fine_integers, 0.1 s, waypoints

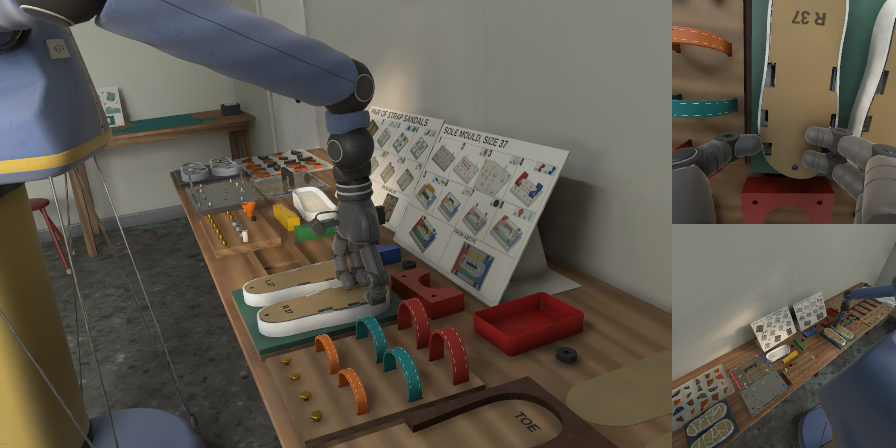R 742 -475 31, 0 0 -100, -28 96 0, 47, tips 0 -37 159, 15 33 160, -15 33 160. Base. Camera 672 -1404 474, 3 95 -32, 99 -7 -9
74236,-47541,3060,-4394,31088,-1,4747,0,-3681,15937,1517,3349,15967,-1517,3283,15959,0,0,0

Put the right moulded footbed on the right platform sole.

75234,-47609,3560,-4260,31139,-161,4404,0,-3233,15788,1517,3334,16003,-1517,3430,16054,-3,-3,-4
